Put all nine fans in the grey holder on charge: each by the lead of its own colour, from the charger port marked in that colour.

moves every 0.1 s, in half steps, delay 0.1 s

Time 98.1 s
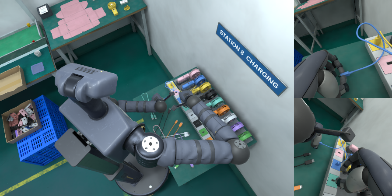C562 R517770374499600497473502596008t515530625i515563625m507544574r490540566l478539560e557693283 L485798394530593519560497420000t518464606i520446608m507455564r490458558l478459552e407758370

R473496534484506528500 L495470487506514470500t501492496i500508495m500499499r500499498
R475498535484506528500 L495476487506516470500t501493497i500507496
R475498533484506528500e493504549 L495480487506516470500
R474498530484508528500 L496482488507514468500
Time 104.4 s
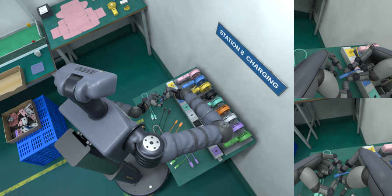C562 R487778387439577479491520598000t511538625i519553626m507545563r490542556l478541551e550706306 L485783386587548508520480404017t518477607i517433608m506456571r490459561l479461556e373755380

Lt500495499m500500502r500500502l500500502
Lr500500502
L494500500t501496499l500500502
L483502499r500500502
L469500496t501497499
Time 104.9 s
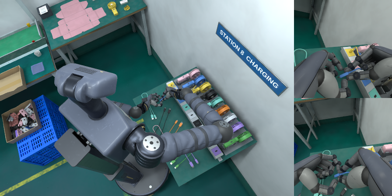C562 R487777387439577479491519598000t512538625i519553626m507545563r490543556l478541551e550706306 L485783386587549508520480404012t517472607i517434608m506457574r490459564l478461558e372754380

L457498493t500500501r500500502
R502494501 L448496489t500501501
R510480506 L440490488t500502500
R522468514502498496500 L437484489e446476510
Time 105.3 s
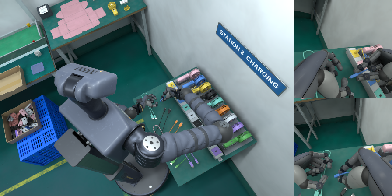C562 R487777387439577479491520598000t511538625i519553626m507545563r490543556l478541551e551706306 L476782385587549508520480404010t518470607i517434608m506457574r490459566l478461559e364752380

R535462521505494487500 L441484491e452474512
R544462529511490479500 L456488492
R548468535513486473500 L478494495
R549474538512486470500e502466520 L494498498
